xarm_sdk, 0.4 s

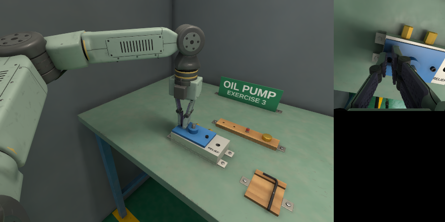R 671 -176 63, 0 0 -100, -33 -94 0, 8. Camera 221 -183 373, 85 12 -52, 13 -99 -1
arm.set_servo_cartesian([670.8, -176.2, 63.4, 180.0, 0.0, -19.5])
arm.set_gripper_position(54)

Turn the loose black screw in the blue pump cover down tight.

arm.set_servo_cartesian([668.9, -178.8, 63.4, 180.1, 0.0, -49.9])
arm.set_gripper_position(0)
